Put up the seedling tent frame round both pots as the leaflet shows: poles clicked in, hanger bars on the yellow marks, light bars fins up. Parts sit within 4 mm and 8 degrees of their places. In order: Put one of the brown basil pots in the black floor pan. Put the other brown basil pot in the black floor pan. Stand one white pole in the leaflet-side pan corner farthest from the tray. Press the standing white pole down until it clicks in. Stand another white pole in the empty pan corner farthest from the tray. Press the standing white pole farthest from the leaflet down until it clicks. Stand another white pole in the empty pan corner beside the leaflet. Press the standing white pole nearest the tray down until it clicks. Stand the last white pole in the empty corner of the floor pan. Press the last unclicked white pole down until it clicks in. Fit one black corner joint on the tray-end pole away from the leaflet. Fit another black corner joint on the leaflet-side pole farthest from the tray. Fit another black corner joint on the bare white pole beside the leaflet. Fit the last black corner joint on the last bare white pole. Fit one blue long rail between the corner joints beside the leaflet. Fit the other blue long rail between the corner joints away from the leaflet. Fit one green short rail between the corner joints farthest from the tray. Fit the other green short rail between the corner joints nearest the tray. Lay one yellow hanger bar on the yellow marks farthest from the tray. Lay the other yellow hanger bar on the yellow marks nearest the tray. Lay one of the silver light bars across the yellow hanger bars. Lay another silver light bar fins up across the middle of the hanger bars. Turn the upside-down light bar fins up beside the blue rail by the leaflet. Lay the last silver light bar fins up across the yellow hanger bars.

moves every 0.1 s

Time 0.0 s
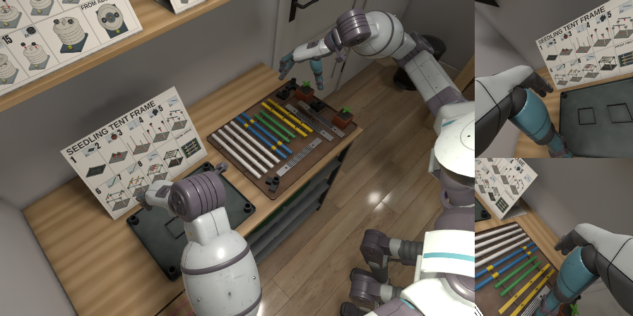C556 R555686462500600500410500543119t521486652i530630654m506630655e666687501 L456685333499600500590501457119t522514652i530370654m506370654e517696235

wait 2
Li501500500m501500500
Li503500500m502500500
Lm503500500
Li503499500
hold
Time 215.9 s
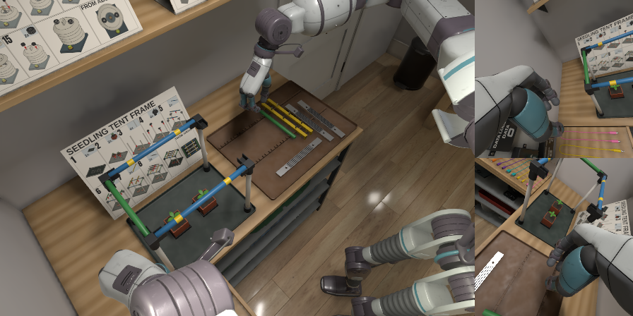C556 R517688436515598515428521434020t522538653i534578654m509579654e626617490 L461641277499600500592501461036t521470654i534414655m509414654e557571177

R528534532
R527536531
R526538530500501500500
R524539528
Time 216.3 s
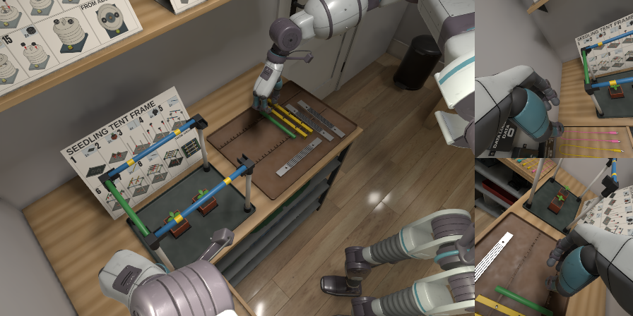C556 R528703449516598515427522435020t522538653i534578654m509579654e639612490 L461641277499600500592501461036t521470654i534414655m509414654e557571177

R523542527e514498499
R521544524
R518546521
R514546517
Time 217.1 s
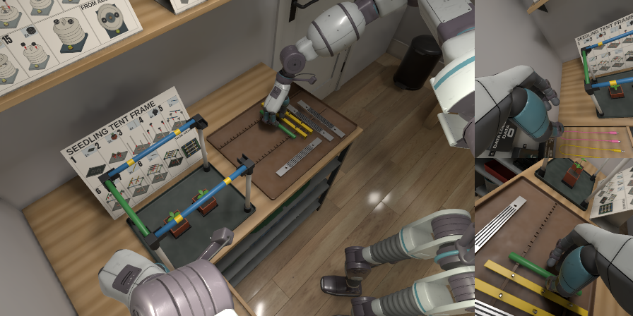C556 R538736461516598515427522435020t522538653i534578654m509579654e639615490 L461641277499600499592501461036t521470654i534414655m509414654e557571177

hold
hold
hold
hold
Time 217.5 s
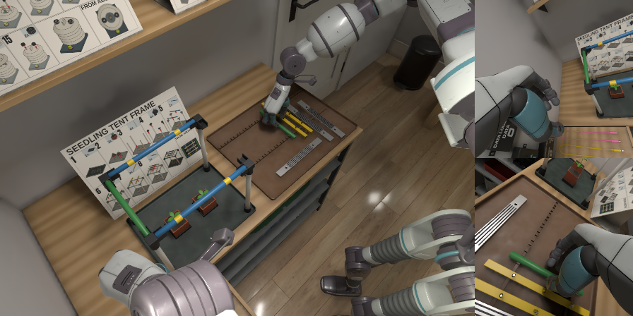C556 R538736461515598515427522435020t522538653i534578654m509579654e638615490 L461641277499600500592501461036t521470654i534414655m509414654e557571177

R499503500
R499507500
R500513500
R500516501
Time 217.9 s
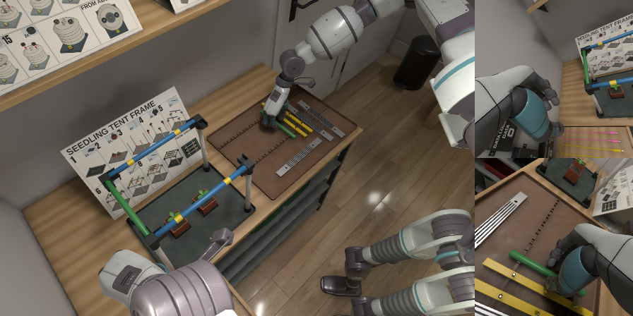C556 R538740461516598515427522435020t522538653i534578654m509579654e637616490 L461641277499600500592501461036t521470654i534414655m509414654e557571177

R500514501
R500509501
R500505500
hold
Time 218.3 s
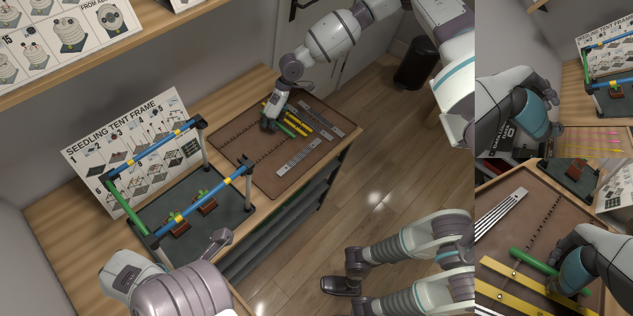C556 R538744462516598515427522435020t522538653i534577654m509579654e635618490 L461641277499600500592501461036t521470654i534414655m509414654e557571177

hold
Rt500502500m500499500
Rt500506500i500497500m500496500
hold
Rt500505500i500497500m500495500
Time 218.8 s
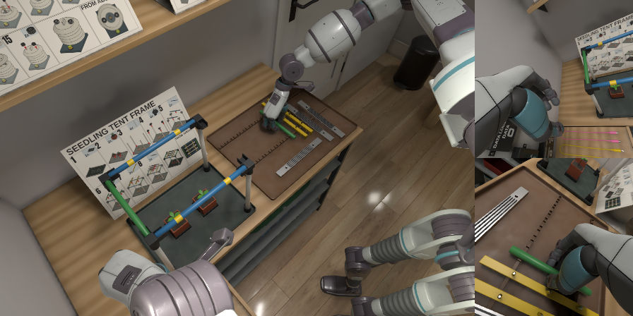C556 R538744462515598515427522435014t522541654i534575654m509576654e635618490 L461641277499600500592501461036t521470654i534414655m509414654e557571177

Rt500501499i500501500m501500500
Rt501514495i499495498m500494497
Rt503528489i497488496m499488494
Rt504537484i497482494m498483492
Ri497483494
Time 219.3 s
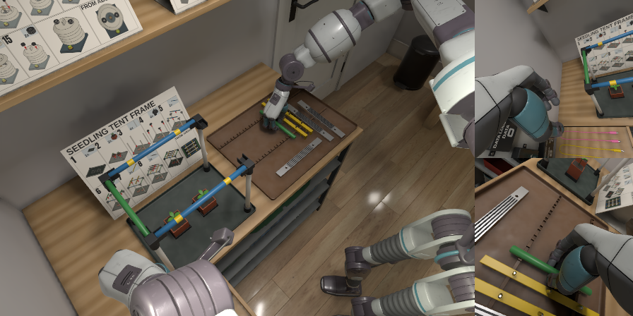C556 R538744462516598515427522435010t521544653i534574654m509574654e635618490 L461641277499600500592501461036t521470654i534414655m509414654e557571177

hold
hold
R499494499
R499487499
R500480500
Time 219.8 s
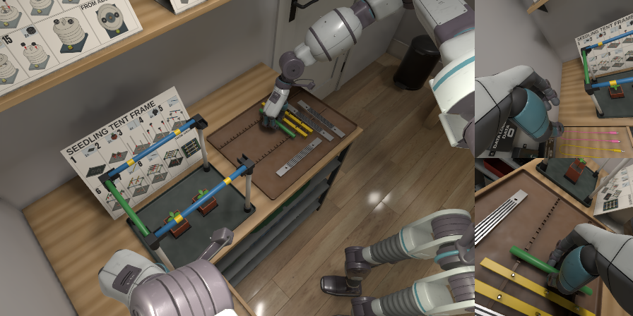C556 R537740461515598515427522435009t521545653i533574654m509574654e636617490 L461641277499600500592501461036t521470654i534414655m509414654e557571177

R500476499
R496469493
R490463486
R485459479
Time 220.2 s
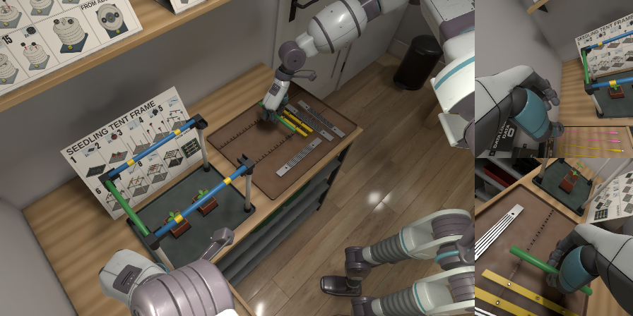C556 R535726458515598515427522435009t521545653i533574654m509574654e640613490 L461641277499600500592501461036t521470654i534414655m509414654e557571177

R481459473
R478460469
R477461468
R477463468
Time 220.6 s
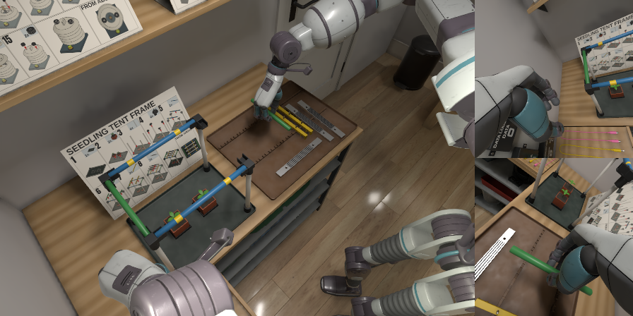C556 R526710444515598515427522435009t521545653i533574654m509574654e636614490 L461641277499600499592501461036t521470654i534414655m509414654e557571177

R476464467
R476465466
R475465465
R476465465e468507498
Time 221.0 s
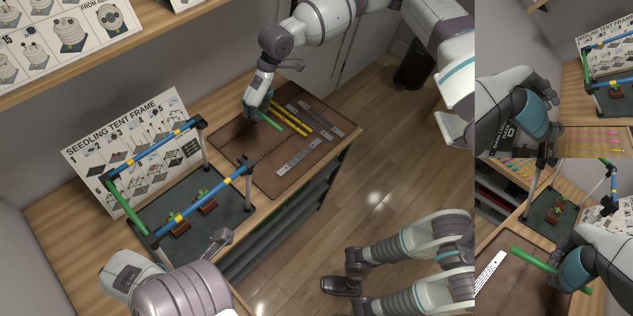C556 R516695430515598515427522435009t521545653i533574654m509574654e626618490 L461641277499600499592501461036t521470654i534414655m509414654e557571177

R476466465
R474464463
R474465462
R474468464
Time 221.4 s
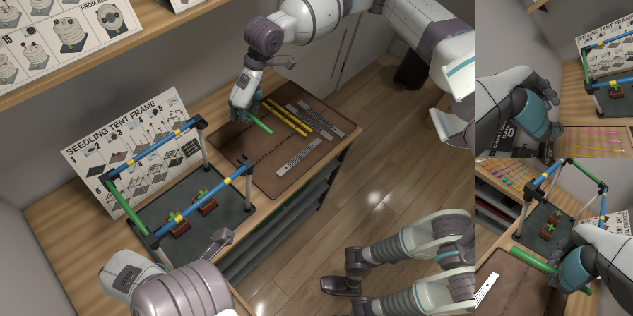C556 R506680415516598515427521435009t521545653i533574654m509574654e611621488 L461641277499600499592501461036t521470654i534414655m509414654e557571177

R474468464
R474470463
R474471462e454498485
R473472461e453496483
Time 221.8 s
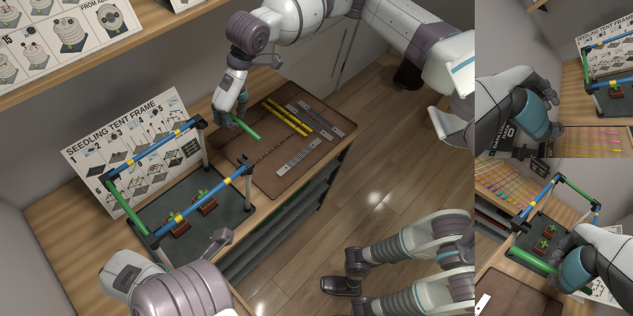C556 R495668399516598514427521435009t521545653i533574654m509574654e592622483 L461641277499600499592501461036t521470654i534414655m509414654e557571177

R473476461e454497481
R476492466e461502482
R480503473
R489512485
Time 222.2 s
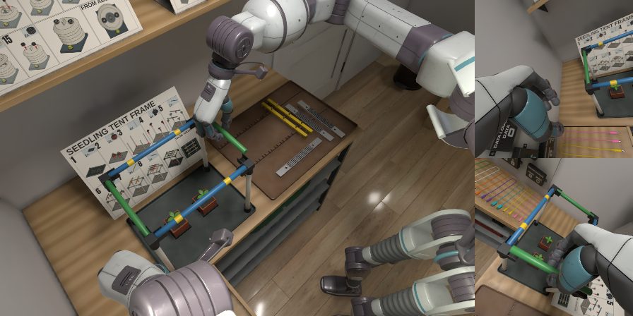C556 R485665385516598514427522435009t521545653i533574654m509574654e575622475 L461641276499600500592501461036t521470654i534414655m509414654e557571177

R498515495
R501509501
hold
hold
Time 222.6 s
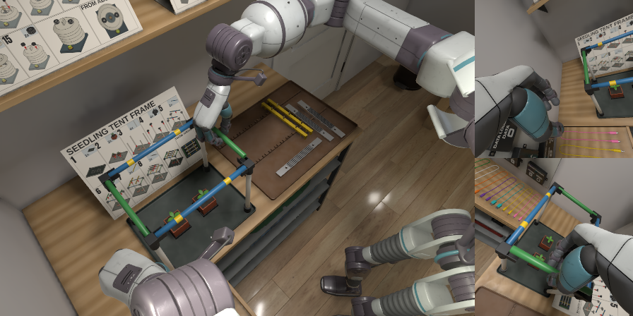C556 R485668386516598514427521435009t521545653i533574654m509574654e574623475 L461641277499600499592501461036t521470654i534414655m509414654e557571177

hold
hold
hold
R501501501
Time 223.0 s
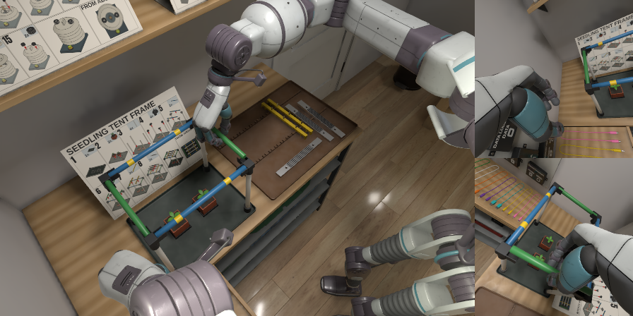C556 R485668385516598514427521435009t521545653i533574654m509574654e574623475 L461641277499600500592501461036t521470654i534414655m509414654e557571177

R501503501499499500500
R501504501
R501504500
R500505500500500499500
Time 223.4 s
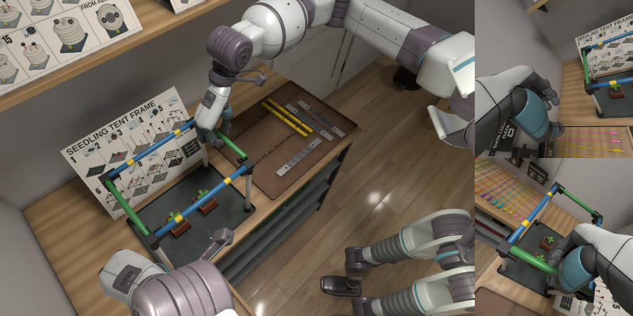C556 R486670386516598514428521434009t521545653i533574654m509574654e575624475 L461641277499600500592501461036t521470654i534414655m509414654e557571177

R500505500
R500505500
R500505500
R500505500
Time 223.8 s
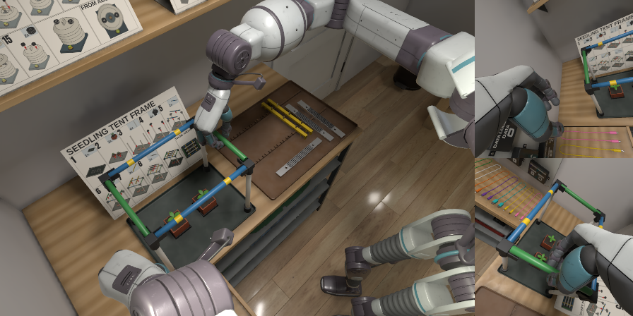C556 R486672386517598514428521434009t521545653i533574654m509574654e575625475 L461641277499600500592501461036t521470654i534414655m509414654e557571177

R500504500
R500504500
R500505500
R500505500t504534485m499483492
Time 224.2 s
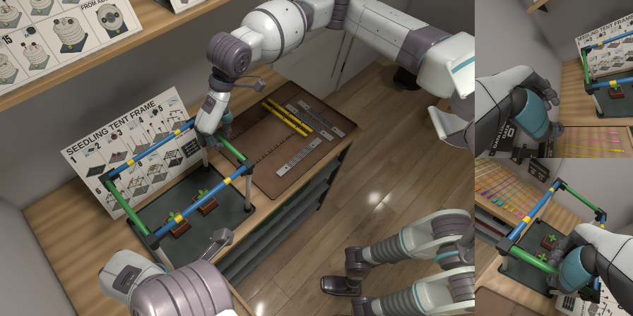C556 R486674386516598514428521434009t521545653i533574654m509574654e575625475 L461641277499600500592501461036t521470654i534414655m509414654e557571177

R500505500
R500504500
hold
R500500500
hold
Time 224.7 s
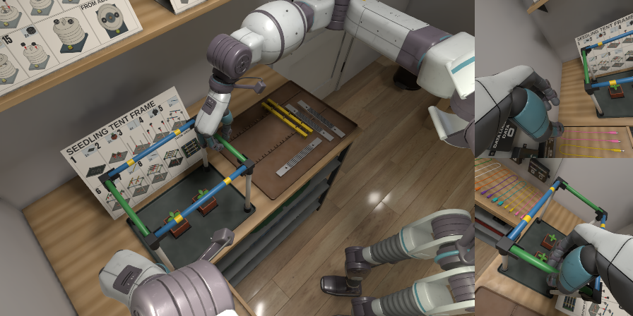C556 R486675386516598514428521434009t521544653i533574654m509574654e575626475 L461641277499600500592501461036t521470654i534414655m509414654e557571177

hold
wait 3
Rt502519493i499490497m499491496
Rt500502500i500499500m500499500
Rt500499500i500501500m500501500
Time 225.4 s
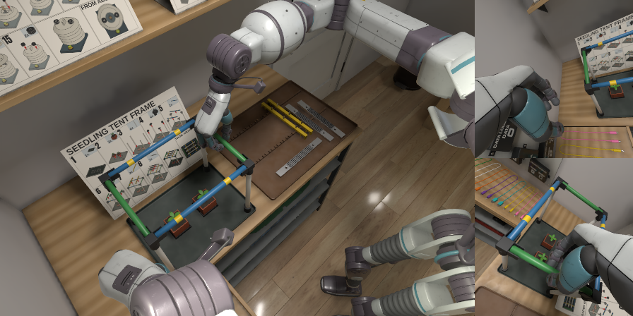C556 R486675386516598514428521434012t521543653i534575654m509575654e575626475 L461641277499600500592501461036t521470654i534414655m509414654e557571177

R500500500
Rt500500499i500501500m500501500
Ri500501500m500501500
Rt500497500i500504500m500504500
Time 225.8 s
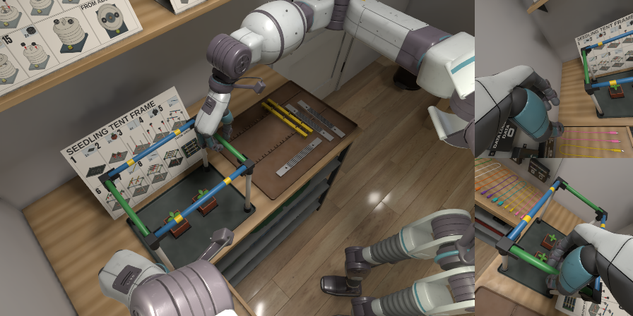C556 R486675386516598514428521434015t521541653i534577654m509577654e575626475 L461641277499600500592501461036t521470654i534414655m509414654e557571177

Rt500496500i500505500m500504500
Ri500503500
Rt500497500m500501500
R500497500i500499500m500499500
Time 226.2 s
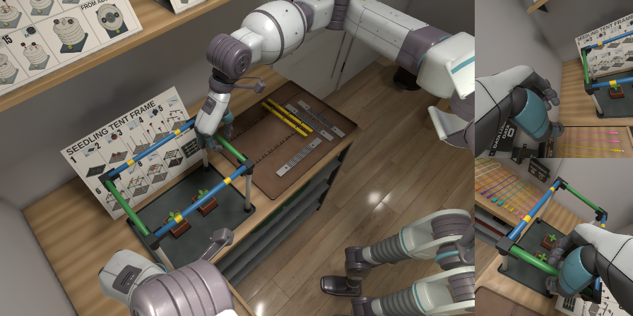C556 R486675386516598514428521434022t521537653i534580654m509580654e575626475 L461641277499600500592501461036t521470654i534414655m509414654e557571177

R500492500m500499500
R500485500t500501500i500498500m500498500
R501480501t501505499m500498499
R506479508t500500501i500500501m500499500
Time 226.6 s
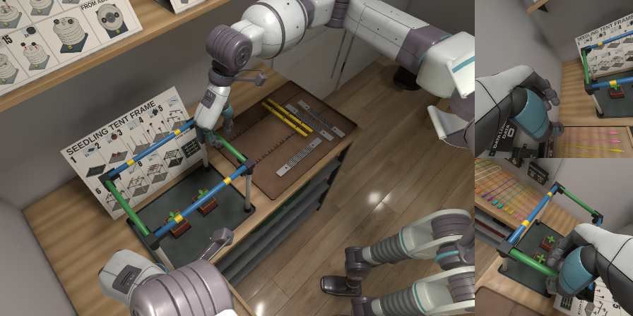C556 R486668386516598514428521434019t521539652i534578654m509578654e575624475 L461641277499600500592501461036t521470654i534414655m509414654e557571177

R516485521t501502500i500499500m500499500
R524494533500500501500t501510497i499494498m500495498
R530504540t500499500i500499499m500500501
R531511542i500501500m500501501
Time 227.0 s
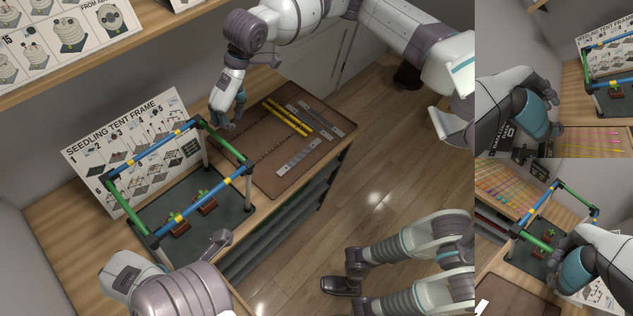C556 R496667400515598514428520434013t522543652i533576654m509576654e589622481 L461641277499600500592501461036t521470654i534414655m509414654e557571177

R530516542499500500500
R529519540499500501500t500497501
R529520539
R529521539
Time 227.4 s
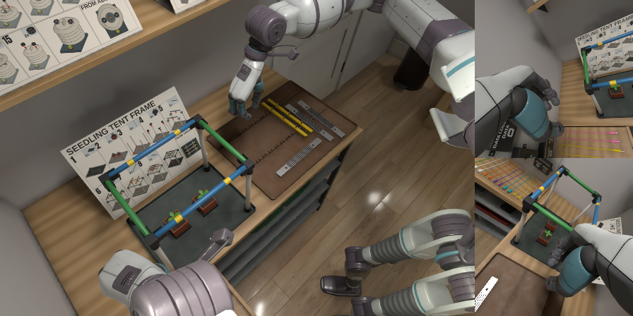C556 R508674417513598513428519434020t521538653i533578654m509578655e611620488 L461641277499600500592501461036t521470654i534414655m509414654e557571177

R529522539500500500500
R528523539499500501500
R528524538
R527526538
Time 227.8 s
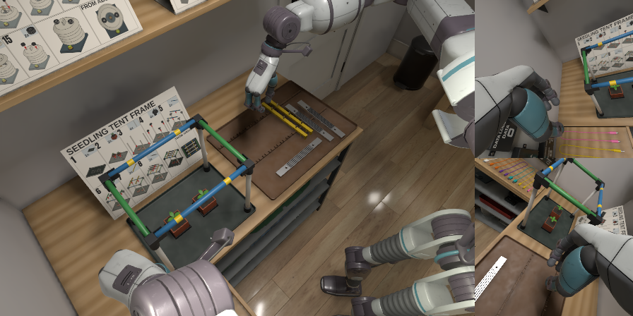C556 R520684433512598512427517434020t521538653i533578654m509578655e631615490 L461641277499600500592501461036t521470654i534414655m509414654e557571177

R527527537500501500500
R526528536500501501500e535490498
R526530535
R525532534
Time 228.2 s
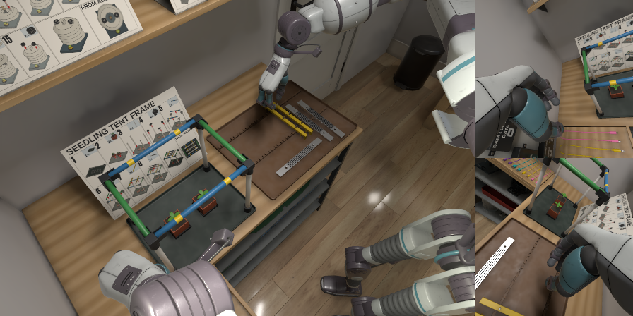C556 R531697449511599512427517434020t521538653i533578654m509578655e646610489 L461641277499600500592501461036t521470654i534414655m509414654e557571177

R524534533
R522536531
R521539529500500500500
R518542526
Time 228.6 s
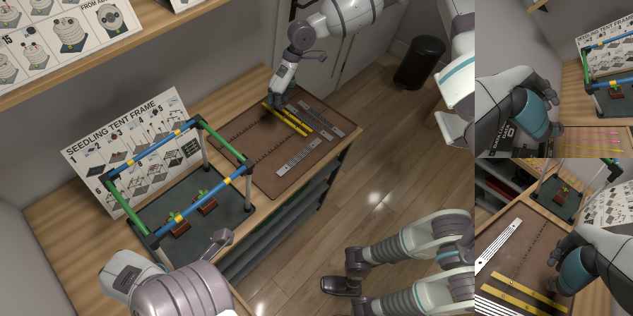C556 R541713461511599512427517434020t521538653i533578654m509578655e652607488 L461641277499600500592501461036t521470654i534414655m509414654e557571177

R516545522
R512545516
R507543510
R503536505
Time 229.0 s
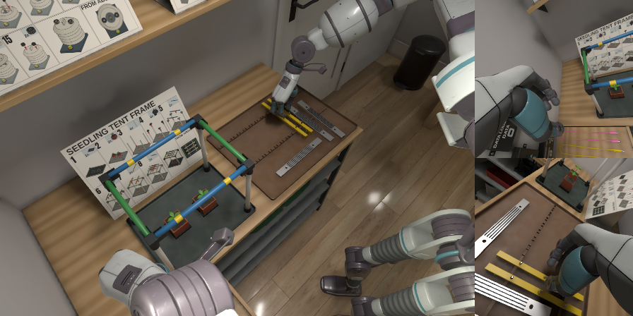C556 R545731468512599512427517434020t521538653i533578654m509578655e648609489 L461641277499600500592501461036t521470654i534414655m509414654e557571177

R501525501
R500514499
hold
R501501500
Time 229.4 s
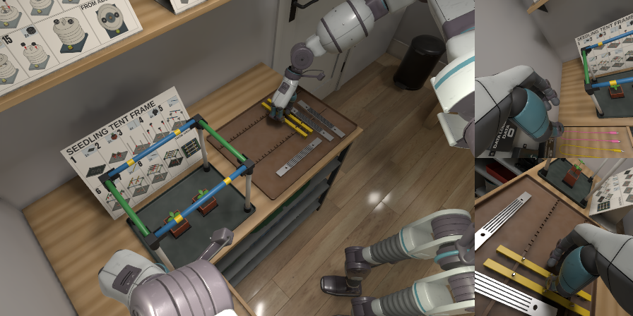C556 R545737468512599512427517434020t521538653i533578654m509578655e645611489 L461641277499600500592501461036t521470654i534414655m509414654e557571177

hold
hold
R500503501
R500507501500499500500
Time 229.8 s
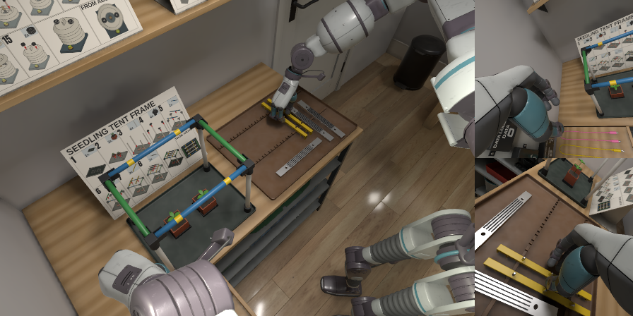C556 R545737468511599513427517434020t521538653i533578654m509578655e645611489 L461641277499600500592501461036t521470654i534414655m509414654e557571177

R500513501
R500516501
R500514500
R500509500
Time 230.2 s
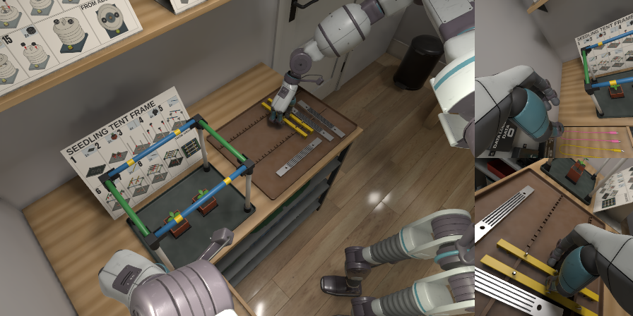C556 R545743468511599513427517434019t521538653i533578654m509578655e642613490 L461641277499600499592501461036t521470654i534414655m509414654e557571177

R500505500
hold
hold
Rt500502500m500498500
Rt500505500i500496500m500495500
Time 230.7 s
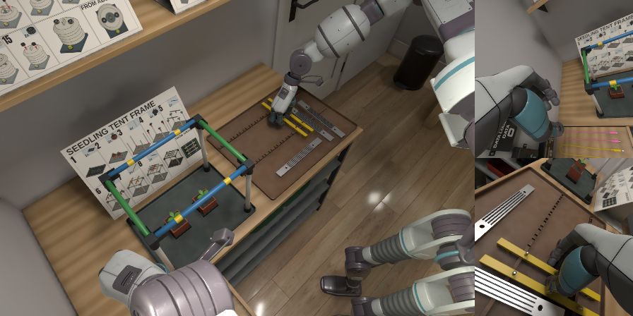C556 R545744468511599513427517434019t521538653i533578654m509578655e641614490 L461641277499600500592501461036t521470654i534414655m509414654e557571177

Rt500505500m500495500
Rt500505500m500495500
Rt500499500i500496501m500500499
Ri500496500
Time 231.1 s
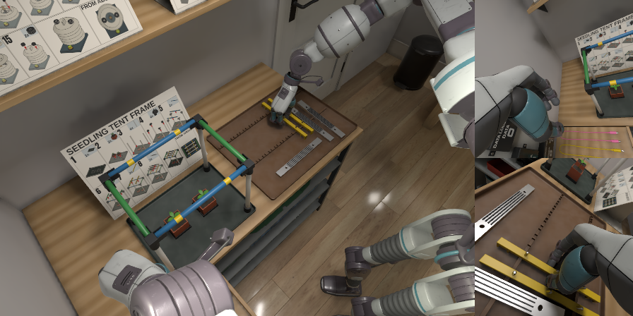C556 R545744468511599513427517434012t521541654i533574655m509574655e641614490 L461641277499600500592501461036t521470654i534414655m509414654e557571177

Rt500502499i500501500m500498499
Rt501517495i499496497m500492497
Rt503531488i498489495m499485494
Rt505539483i497483493m498482491
